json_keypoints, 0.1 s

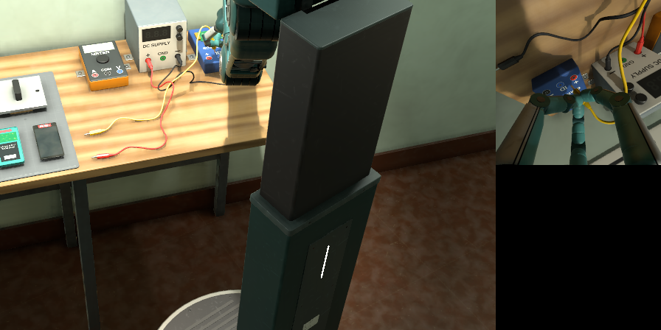R 522 -279 96, 53 5 -84, 80 29 52, 0, tips 0 -1 143, 10 6 148, -10 6 148. Base. Camera -767 811 1311, 51 -50 -70, -64 -76 8
{"arm": {"points": [457.5, -285.3, 197.3, 513.7, -282.2, 90.8, 529.7, -276.4, 101.3], "thumb": [0.0, -1.1, 143.3], "index": [10.1, 5.8, 148.2], "middle": [-9.7, 5.6, 148.3]}, "base": [0.0, 0.0, 0.000]}

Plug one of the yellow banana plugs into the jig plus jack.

{"arm": {"points": [453.6, -288.6, 180.2, 520.5, -280.2, 79.7, 543.9, -275.3, 100.7], "thumb": [0.0, 6.1, 137.5], "index": [-15.8, -9.1, 127.2], "middle": [16.2, -9.3, 127.2]}}
